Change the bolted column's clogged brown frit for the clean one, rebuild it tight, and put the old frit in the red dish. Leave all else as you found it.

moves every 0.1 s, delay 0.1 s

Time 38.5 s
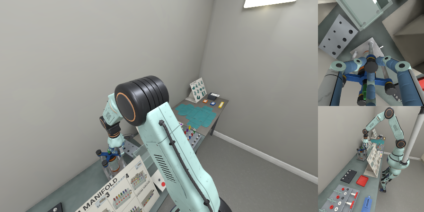C532 R440647353500600500477500403023t500481647i517510646m482510646e491531307

R500500500500445501500
R500500500500448501500t500510495i489492494m512493494
R500500500500465500500t500504498i496497498m504498498
Rt500499500i501501500m499500500
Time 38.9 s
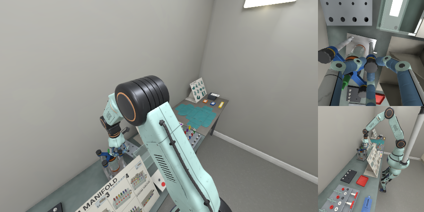C532 R440647353500600500552500414024t500480647i517510646m482510646e491531307

R500500500500518500500t500497500i503502500m497502500
R500500499500543500500t500495500i504503500m496503500
R500500500500554500500t500493500i506504500m494504500
R500500500500555500500t500494500i504503500m496503500
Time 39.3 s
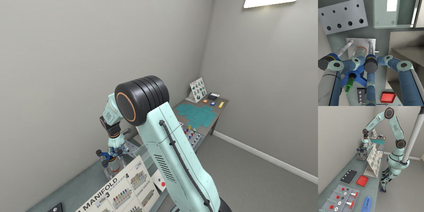C532 R440647353500600500518500402032t500476647i520512646m479512646e491531307

R500500500500556500500t500497500i503501500m498501500
R500500500500556500500i501500500
R500500500500555500500t500501500
R500500500500555500500
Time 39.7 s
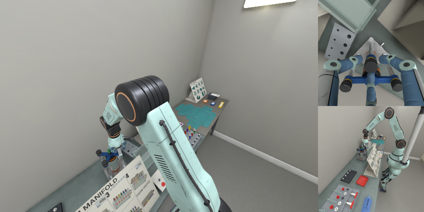C532 R440647353500600500439500421040t500472647i524514646m476514647e491531307

R500500500500555500500
R500500500500556500500
R500500500500555500500
R500500500499555500500
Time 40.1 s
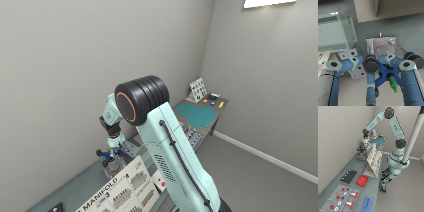C532 R440647353500600500400500493039t500473647i524514646m476514646e491531307

R500500500499555500500
R500500500500555500500
R500500500500555500500
R500500500500556500500
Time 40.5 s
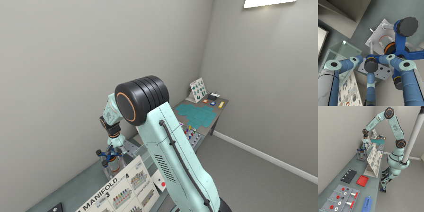C532 R440647353500600500427500569039t500473647i524514646m476514646e491531307

R500500500500555500500
R500500500500555500500
R500500500500555500500
R500500500500555500500
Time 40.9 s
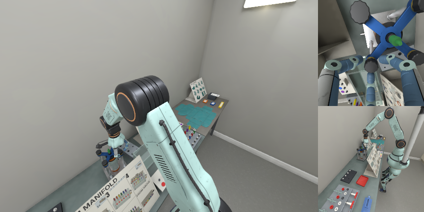C532 R440647353500600500503500600039t500473647i524514646m476514646e491531307

R500500500500555500500
R500500500500555500500
R500500500500556500500
R500500500500555500500
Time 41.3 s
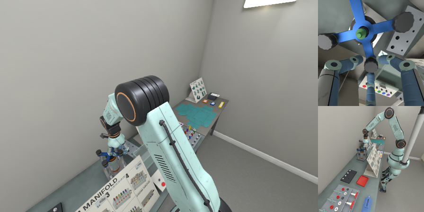C532 R440647353500600500576500565039t500473647i524514646m476514646e491531307

R500500500500555500500
R500500500500555500500t500505500i496498500m504498500
R500500500500555499500
R500500500500551499500t500505500i496498500m504498500
